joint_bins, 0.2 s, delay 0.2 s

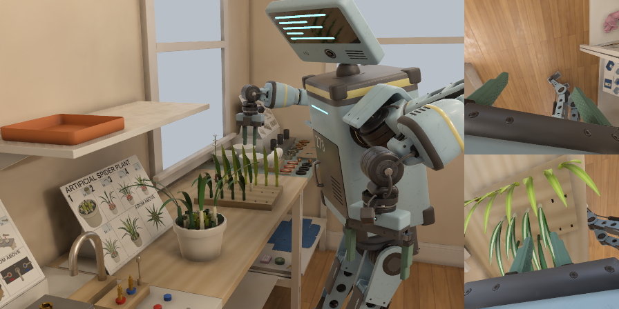R joints 114 109 -98 118 -90 95 127, 252 -551 253, 3 3 -100, -88 47 -1, 31. L joints 56 133 -73 136 97 -58 45, 137 524 227, -1 2 -100, 63 -78 -2, 110. Torso joints 505. Base. Camera 517 1375 686, -9 -97 -24, -99 10 -2

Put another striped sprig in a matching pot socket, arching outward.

126 126 125 127 126 125 129 73 128 128 128 128 128 128 128 255 128 128 128 128
